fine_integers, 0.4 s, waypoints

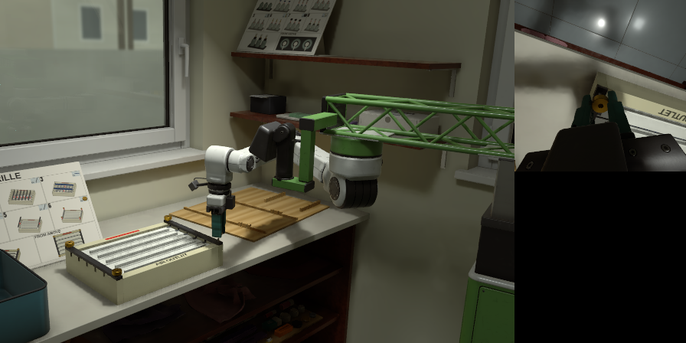R 695 130 113, 0 0 -100, -32 95 0, 23. Base. Camera -187 1331 678, 51 -82 -25, -84 -54 3
69486,12963,11257,-5096,30959,-27,2336,0,0,0

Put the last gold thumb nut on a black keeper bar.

69488,12857,10970,-5097,30957,279,41,-11,0,-1
